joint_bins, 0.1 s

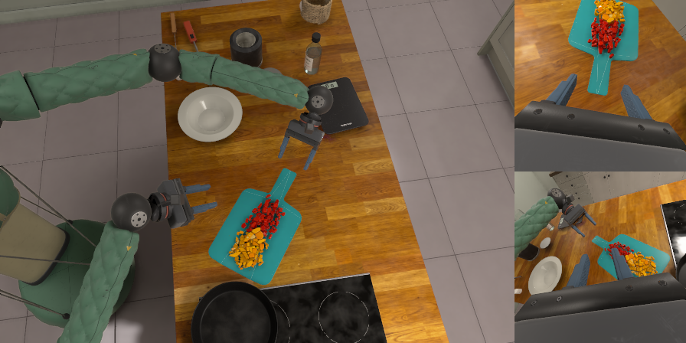R joints 68 7 -64 105 39 -68 -136, 744 320 272, 53 66 -53, 72 -68 -13, 40. L joints 67 55 -63 52 -58 95 -98, 880 603 76, -5 -74 -67, -100 7 0, 81. Torso joints 728. Camera 1035 34 1240, -19 38 -91, 91 41 -2

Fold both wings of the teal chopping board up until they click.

129 122 124 117 127 127 127 75 127 128 128 129 128 127 128 181 127
